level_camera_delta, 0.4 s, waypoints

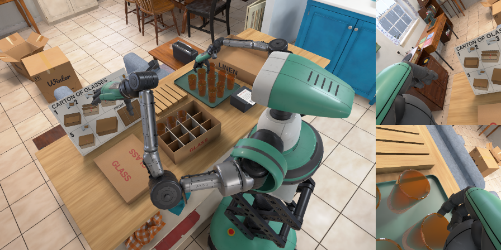R 36 937 1264, 1 100 0, -98 1 17, 39, tips 15 9 125, 15 82 125, 6 44 74, -10 40 66, -21 39 59. L -278 574 603, -25 96 11, 89 27 -37, 96, tips 15 12 123, 21 -106 124, 4 -106 125, -13 -107 122, -28 -104 102. Base. Camera 1029, -4 75 66, 100 5 0

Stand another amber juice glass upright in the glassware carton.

R500500500501501500480t500509499i501488499m500500500r500500499l500500499 L500499499500500500500t500500500 B500500500
